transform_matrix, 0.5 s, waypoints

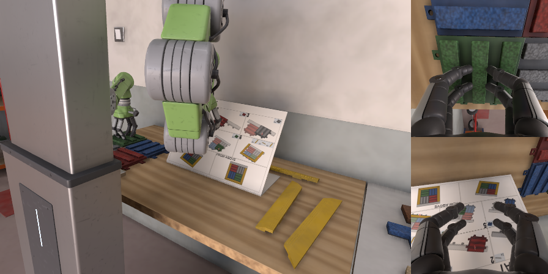R 378 -32 966, 31 17 -93, 3 98 19, 53, tips 19 -35 147, 18 35 146, -18 35 146, -18 -35 146. L 412 436 819, 0 0 -100, -100 0 0, 24, tips 18 20 146, 18 -20 146, -18 -20 146, -18 20 146. Base. Camera -383 -544 1227, 80 52 -31, 56 -82 6
right matrix: -0.950 0.029 0.311 0.378 0.086 0.981 0.171 -0.032 -0.300 0.189 -0.935 0.966; gripper: 0.053; thumb: 0.019 -0.035 0.147; index: 0.018 0.035 0.146; middle: -0.018 0.035 0.146; ring: -0.018 -0.035 0.146
left matrix: -0.002 -1.000 0.001 0.412 -1.000 0.002 0.001 0.436 -0.001 -0.001 -1.000 0.819; gripper: 0.024; thumb: 0.018 0.020 0.146; index: 0.018 -0.020 0.146; middle: -0.018 -0.020 0.146; ring: -0.018 0.020 0.146
base: 0.000 0.000 0.000

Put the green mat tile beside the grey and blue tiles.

right matrix: -0.950 0.029 0.312 0.378 0.086 0.981 0.172 -0.032 -0.301 0.190 -0.934 0.966; gripper: 0.054
left matrix: -0.002 -1.000 0.003 0.412 -1.000 0.002 0.002 0.435 -0.002 -0.003 -1.000 0.810; gripper: 0.009; thumb: 0.018 0.009 0.143; index: 0.018 -0.005 0.141; middle: -0.018 -0.004 0.140; ring: -0.018 0.004 0.140
